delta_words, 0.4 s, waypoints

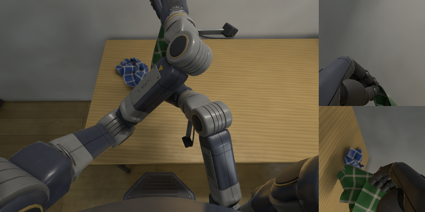R 56 455 329, 26 63 74, -94 0 33, 56, tips 15 12 124, 21 82 125, 4 82 126, -12 82 122, -28 84 109. L 29 246 466, -12 61 79, 16 79 -59, 0, tips 19 -49 123, 22 -58 128, 5 -41 121, -12 -47 121, -27 -48 109. Base. Head 0 60. Camera 1479, 0 87 50, 100 0 0

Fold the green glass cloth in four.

R right 0 open 1t500500500i500500500m500500500r500500500l500500500 L right 0 tipaway 0t501468480i496529486m500503498r500500500l500499500 E500500
